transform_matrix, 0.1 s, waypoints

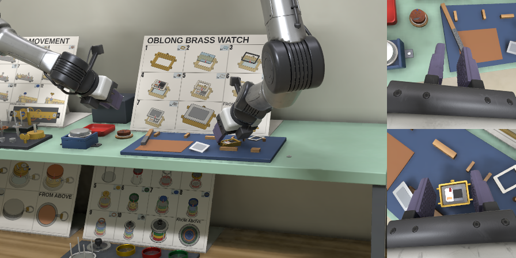R 271 -98 894, 56 54 -63, 70 -71 0, 53. L 180 184 993, 79 -21 -58, -26 -97 -1, 22. Base. Camera -1285 -562 1331, 91 33 -25, 33 -94 -5
right matrix: 0.448 0.700 0.555 0.271 0.442 -0.714 0.544 -0.098 0.777 0.002 -0.629 0.894; gripper: 0.053
left matrix: 0.555 -0.260 0.790 0.180 -0.154 -0.966 -0.209 0.184 0.818 -0.006 -0.576 0.993; gripper: 0.022
base: 0.000 0.000 0.000

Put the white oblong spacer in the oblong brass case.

right matrix: 0.444 0.700 0.559 0.271 0.434 -0.714 0.549 -0.098 0.784 -0.001 -0.621 0.908
left matrix: 0.555 -0.260 0.790 0.180 -0.155 -0.966 -0.209 0.184 0.818 -0.006 -0.576 0.992
